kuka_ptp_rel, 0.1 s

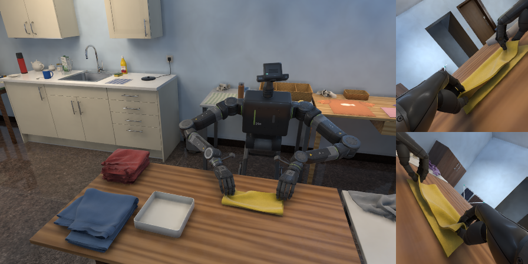R joints 74 50 -77 97 42 -22 34, 633 -139 30, 41 28 -87, 72 49 50, 0, tips 18 45 122, 22 60 126, 4 55 124, -12 54 121, -27 55 109. L joints 75 44 -81 107 11 -44 69, 613 96 31, 47 -18 -87, -80 32 -50, 0, tips 18 -41 123, 20 -57 125, 4 -48 126, -13 -48 122, -28 -50 109. Torso joints 181. Base. Camera 1677 -14 843, -88 -24 -42, -25 97 -2

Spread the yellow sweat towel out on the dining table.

R: PTP_REL {A1 0.00, A2 -0.17, A3 0.06, A4 -0.08, A5 -0.07, A6 -0.10, A7 0.04}
R: GRIP(10.0)
R: SET_thumb({thumb_x -0.6, thumb_y -2.2, thumb_z 1.1})
R: SET_ring({ring_x 0.0, ring_y -1.0, ring_z 0.0})
L: PTP_REL {A1 0.10, A2 -0.06, A3 0.03, A4 0.07, A5 0.13, A6 -0.15, A7 -0.07}
L: GRIP(6.0)
L: SET_thumb({thumb_x -0.9, thumb_y 0.0, thumb_z 1.1})
L: SET_index({index_x 0.3, index_y 2.9, index_z 1.2})
L: SET_middle({middle_x 0.1, middle_y 2.4, middle_z 0.1})
L: SET_little({little_x 0.9, little_y 1.9, little_z -0.1})
